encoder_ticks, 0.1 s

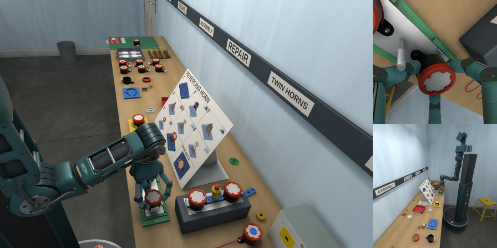R joints -58 -4 111 23 -107 92, 232 232 59, 29 -13 -95, 84 -44 32, 48, tips 0 -32 152, 29 17 152, -28 16 152. Torso joints 783. Base. Camera 484 -122 685, -33 72 -60, 88 47 8
1391,2007,3312,2306,829,3093,48,0,-32,152,29,17,152,-28,16,152,783,0,0,2048

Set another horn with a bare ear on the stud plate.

1389,2003,3301,2304,841,3089,33,0,-18,146,9,6,144,-10,6,144,783,0,0,2048
